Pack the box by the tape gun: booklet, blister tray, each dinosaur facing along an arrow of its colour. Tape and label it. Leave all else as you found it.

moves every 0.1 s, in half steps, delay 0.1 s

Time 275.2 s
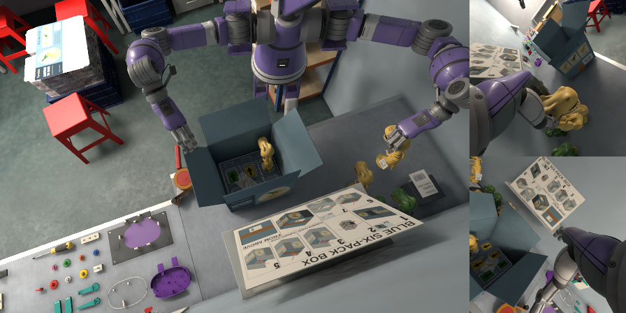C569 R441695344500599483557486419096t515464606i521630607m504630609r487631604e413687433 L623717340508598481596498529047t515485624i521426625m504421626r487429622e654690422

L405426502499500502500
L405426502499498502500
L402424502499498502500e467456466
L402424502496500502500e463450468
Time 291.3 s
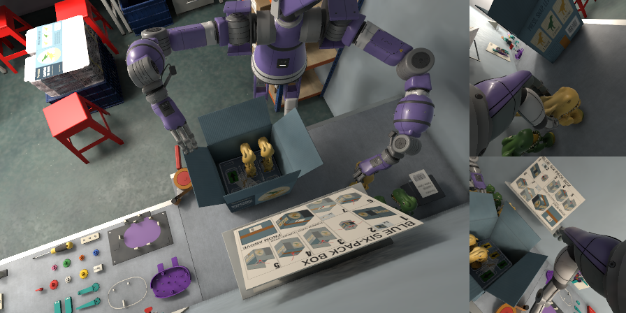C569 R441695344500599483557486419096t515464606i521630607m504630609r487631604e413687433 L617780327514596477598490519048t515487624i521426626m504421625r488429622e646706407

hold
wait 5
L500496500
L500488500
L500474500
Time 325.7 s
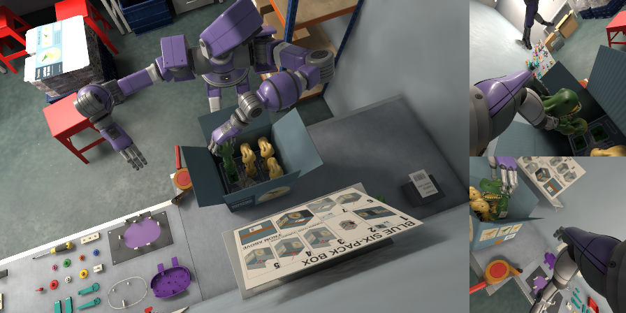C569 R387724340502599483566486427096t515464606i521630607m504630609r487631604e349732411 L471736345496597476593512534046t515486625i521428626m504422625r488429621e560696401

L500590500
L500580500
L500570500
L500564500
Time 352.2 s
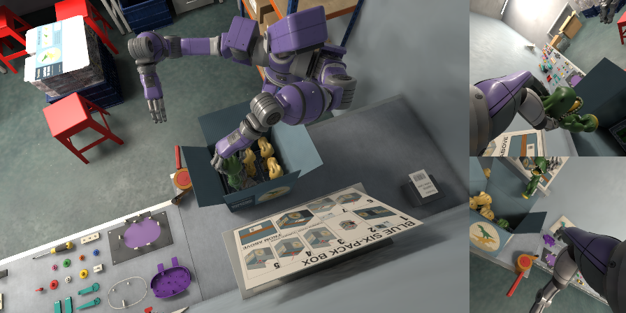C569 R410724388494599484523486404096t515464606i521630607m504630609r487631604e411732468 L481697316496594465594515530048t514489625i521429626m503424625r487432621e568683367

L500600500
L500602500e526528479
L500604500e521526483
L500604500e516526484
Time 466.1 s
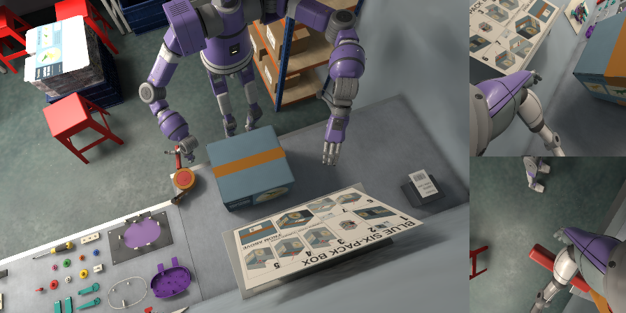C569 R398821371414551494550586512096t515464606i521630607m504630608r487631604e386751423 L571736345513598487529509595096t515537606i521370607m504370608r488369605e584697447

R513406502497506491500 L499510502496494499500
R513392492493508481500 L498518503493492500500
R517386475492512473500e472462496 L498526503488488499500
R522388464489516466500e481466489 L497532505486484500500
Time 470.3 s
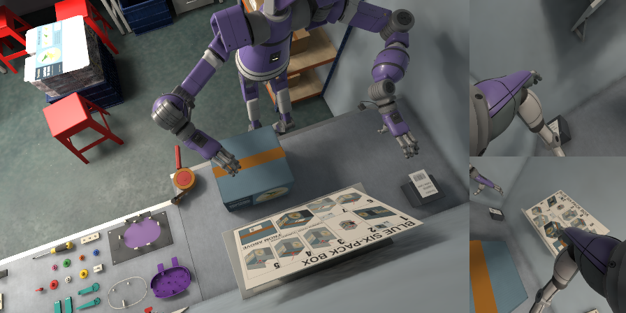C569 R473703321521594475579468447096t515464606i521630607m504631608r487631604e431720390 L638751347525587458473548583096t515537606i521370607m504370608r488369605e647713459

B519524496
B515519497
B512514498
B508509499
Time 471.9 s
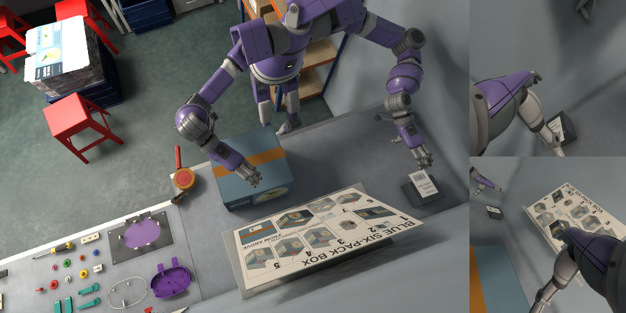C569 R487714315520595477578470445096t515464606i521630607m504631608r487631604e444728385 L652762341523588460474546585096t515537606i521370607m504370608r488369605e662732452

R498530503498500499500e491536496 L500528500e498574499
R499530502e491536499 L500530500498500499500e494578498
R501530503498500499500e491536499 L500528500496500499500e489584498
R498516503496500499500e491526499 L500514500e488578492
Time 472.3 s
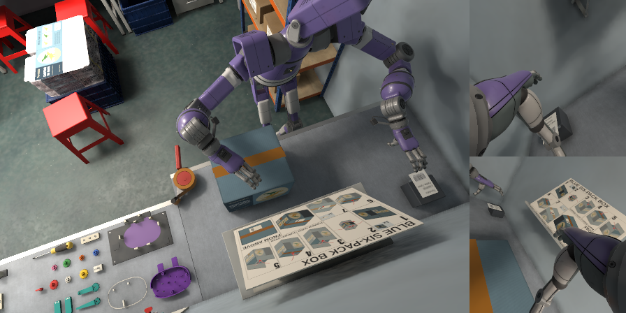C569 R487722316521595477578470446096t515464606i521630607m504631608r487631604e442737385 L652770341524588459475546585096t515537606i521370607m504370608r488369605e661751452

R499504504e493510500 L498502499498500499500e485560490
Le490526493
L503498499
L500504500
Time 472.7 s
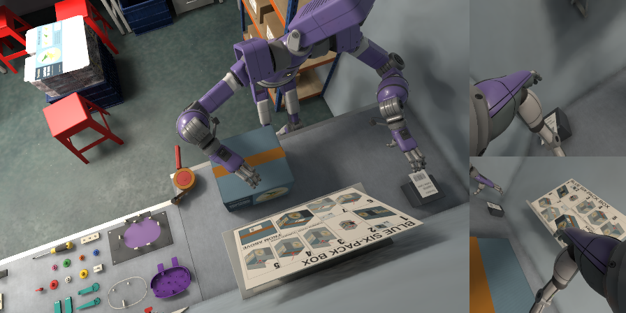C569 R487723316521594474578468446096t515464606i521630607m504631608r487631604e440740385 L652771340524587457475548584096t515537606i521370607m504370608r488369605e659763450

hold
hold
Le512478503
Le524454504
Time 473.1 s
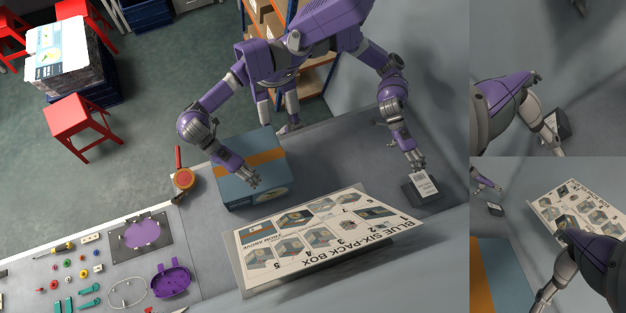C569 R487724316521594475578468446096t515464606i521630607m504631608r487631604e440740385 L652771340524587457475548584096t515537606i521370607m504370608r488369605e659763450

R500500500 Le527446506
Le524448504
Le519450501
Le517452499
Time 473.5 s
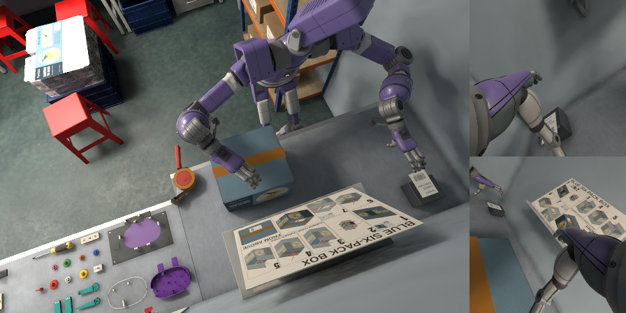C569 R487724316521594475578468446096t515464606i521630607m504631608r487631604e440740385 L652771340525587457475548584096t515537606i521370607m504370608r488369605e664752451

Le514454497
Le511458498
Le509458497
Le508460496
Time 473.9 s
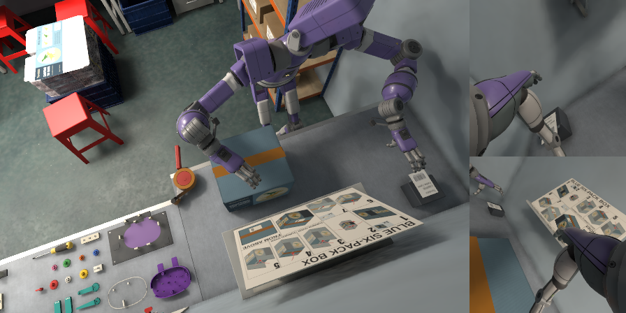C569 R487724316521594475578468446096t515464606i521630607m504631608r487631604e440740385 L652771340525587457475548584096t515537606i521370607m504370608r488369605e667742451

Le505468496
hold
hold
L503502499t500499500i500501500r500501501
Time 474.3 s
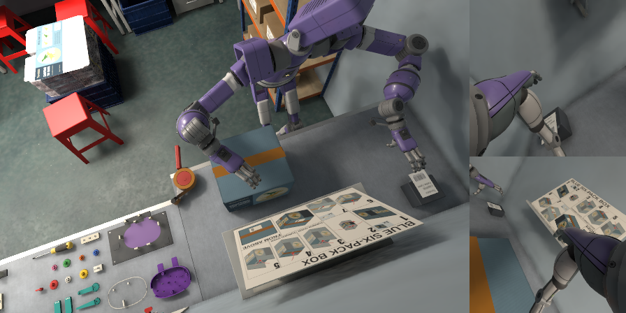C569 R487724316521594475578468446096t515464606i521630607m504631608r487631604e440740385 L652771340524587457475548584096t515537606i521370607m504370608r488369605e668736450

L514510504494500498500t500494506i500506506m500506506r500506505
L528520509485500497500t500488510i500512510m500511510r500512510
L544540513475502498500i500512510m500512510r500512510
R500500500 L558560517469504496500t500491506i500513509m500513509r500512509
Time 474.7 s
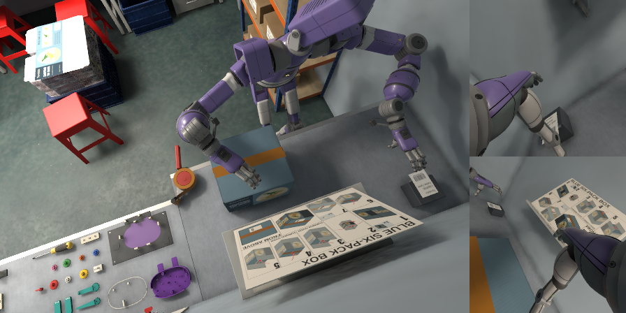C569 R487724316521594475578468446096t515464606i521630607m504631608r487631604e440740385 L655773341525584453475553581096t515531612i521375612m504375614r488375610e668738453

L565578522467504495500t500494503i500513508m500514508r500513508
L562582522467504495500t500495502i500514507m500513506r500514506e489548531
L560580521469502496500t500496502i500515505m500513503r500514503e486548517
L560574521473502497500t500495503i500512502m500512501r500512501
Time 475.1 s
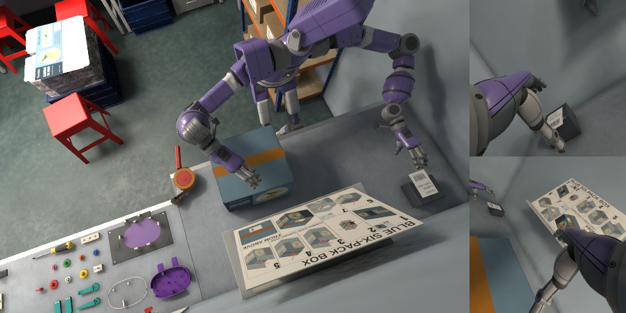C569 R487724316521594475578468446096t515464606i521630607m504631608r487631604e440740385 L669788345526570434479571567096t515521618i521392623m504392624r488392621e667747462

L551558517479504498500t500493504i500509500m500512500r500512500
L535536512487504498500t500493504i500510500m500512500r500512500
L520518506491502499500t500489504i500512500m500512500r500512500
L508504503t500488502i500513500m500512500r500512500
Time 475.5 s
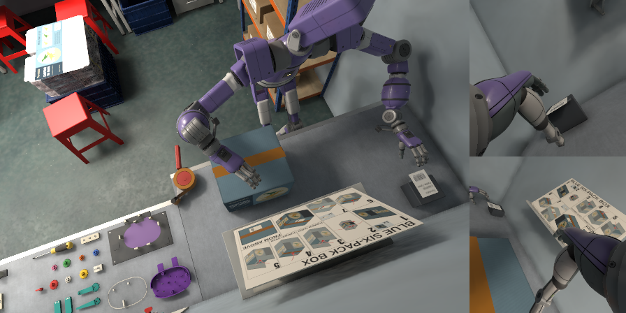C569 R487724316521594475578468446096t515464606i521630607m504631608r487631604e440740385 L680801348526559423482581556092t515514622i521407625m504407625r488408622e664755463

L500502500t500490501i500512500m500512500r500512500
Lt500490500i500512500m500512500r500512500
Lt500489500i500511500m500512500r500511500
Lt500489500i500505500m500505500r500505500
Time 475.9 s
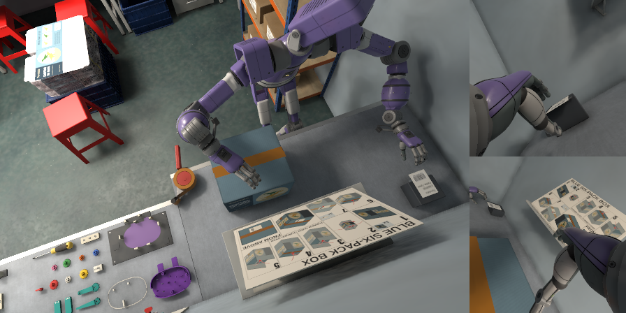C569 R487724316521594475578468446096t515464606i521630607m504631608r487631604e440740385 L681801348526557422482582554063t515501625i521423625m504423625r488423622e663756463

Lt500489500i500504500m500504500r500504500
Lt500489500
Lt500488500
Lt500499500i500501500m500501500
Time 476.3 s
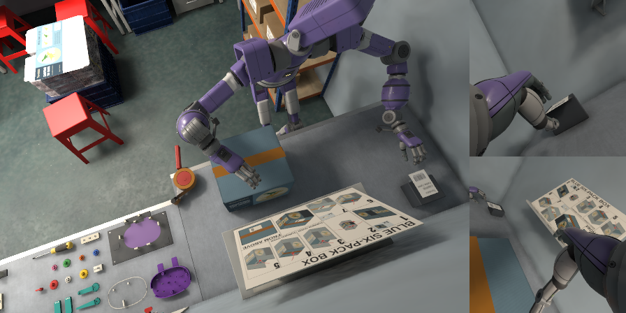C569 R487724316521594475578468446096t515464606i521630607m504631608r487631604e440740385 L681801348526557422482582554042t515487625i521430625m504430625r488430622e663756462

Lt501490499i500506499m500503499
L501500498t500496500i499500500m500501500
L502502489t500494500i500499500m500499500
L504506479
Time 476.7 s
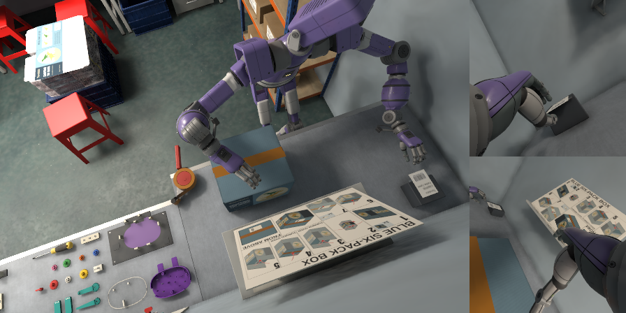C569 R487724316521594475578468446096t515464606i521630607m504631608r487631604e440740385 L681801348526557422482582554029t515477624i521434625m504432625r488431622e663756462

L508508467500498500500m500499500
L511510459
L511508462
L509506468
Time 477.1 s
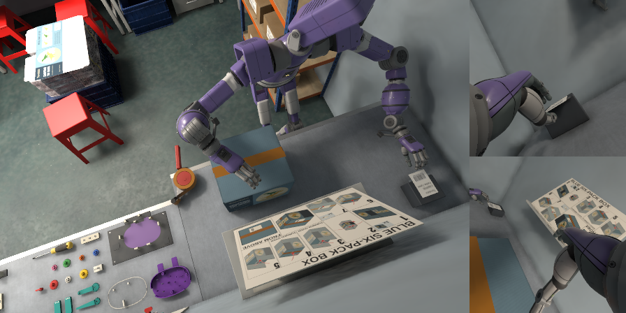C569 R487724316521595475578468446096t515464606i521630607m504631608r487631604e440740385 L682803341526557422482582554030t515476625i521431625m504430625r488431622e661759456

L509502472
L507502478
L504500486
L502502494
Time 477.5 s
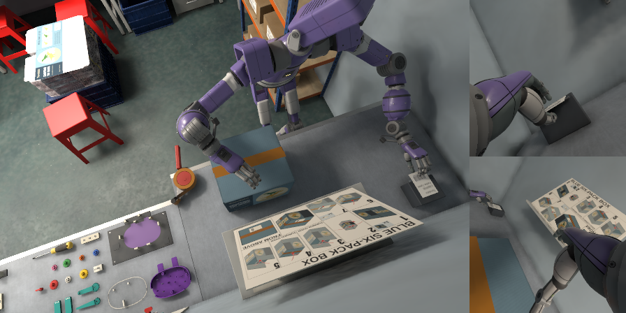C569 R487724316521594475578468446096t515464606i521630607m504631608r487631604e440740385 L684804335526557422482582554030t515476625i521431625m504430625r488431622e659761450

hold
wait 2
Rt500505505i500495505m500495505r500495505 Lt500494500i500505500m500505500r500505500
hold
Ri500494504m500495504r500494505 Lt500494500i500505500m500505500r500505500
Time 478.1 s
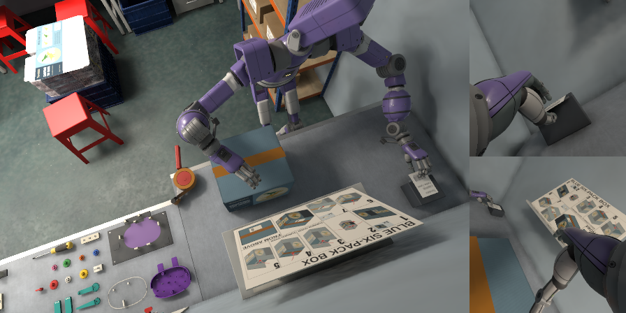C569 R487724316521594475578468446096t515464607i521629608m504630609r487630605e440740385 L684804334526557422482582554028t515475625i521432625m504431625r488432622e659762449

Rt500503503i500493505m500494504r500494505 Lt500495500i500505500m500505500r500505500
Rm500494504r500494504 Lt500495500i500505500m500505500r500505500
Rt500503502m500495504r500494504 Lt500495500i500505500m500505500r500505500
Rt500503502i500495504m500496504r500494504 Lt500495500i500505500m500505500r500505500
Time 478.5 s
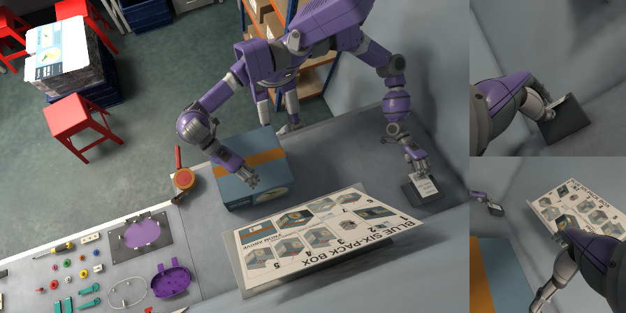C569 R487724316521594475578468446096t515470612i521621615m504622615r488622612e440740385 L684804334526557422482582554014t515467625i521439625m504438625r488439622e659762449

Rt500503502m500496504r500495503 Lt500495500i500505500m500505500r500505500
Rt500503502i500495504m500495504r500495503 Lt500495500i500505500m500505500r500505500
Rt500504503i500494504m500494504r500495503 Lt500495500i500506500m500505500r500505500
Rt500505503i500493504m500493504r500496503 Li500503500m500505500r500505500
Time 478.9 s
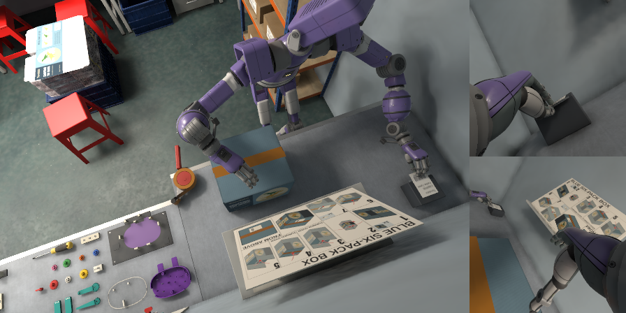C569 R487724316521594475578468446096t515474615i521616619m504617620r488615616e440740385 L684804334526557422482582554003t515462625i521445626m504444626r488445622e659762449

Rt500505502i500492504m500493503r500496503 Lt500494498i499503498m500501499r500505500
Rt500505503i500492504m500493503r500495503 Lt501488495i499505497m500502498
Rt500504502m500494501r500494502 Lt501484493i499508496m500503497r500503499
Rt500503502i500495502m500495501r500494501 Lr500504498
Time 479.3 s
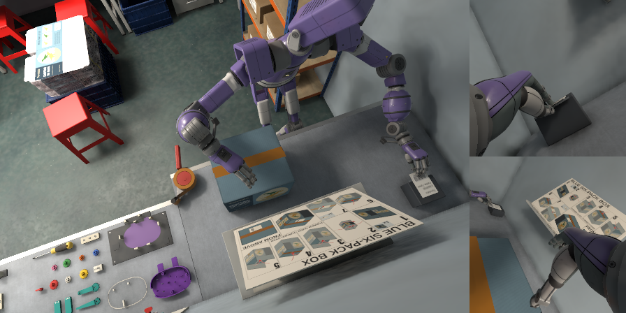C569 R487724316521594475578468446096t515480618i521607624m504608624r488610620e440740385 L684804334526557422482582554000t515461625i521446625m504446626r488449623e659762450

Rt500506503i500495500m500495500r500495501 Lt501486495m500504498
Ri500497500m500494500r500494500
Rt500505502i500496499m500495500r500494500
Rt501505502i500495500m500494500r500495500
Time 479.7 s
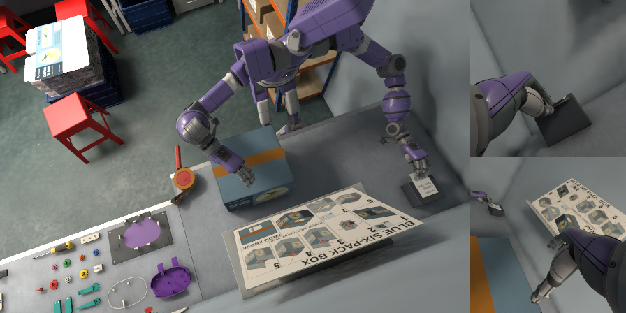C569 R487724316521594475578468446096t515485622i521599625m504601625r488603622e440740385 L684803334527557422482582554000t515459624i521447625m504446625r487448622e659762449

Rm500494500r500494500
Rt500506501i501494500m500494500r500494500
Rt500509501i501495500m500495500r500495500
Ri500495500m500495500r500495500
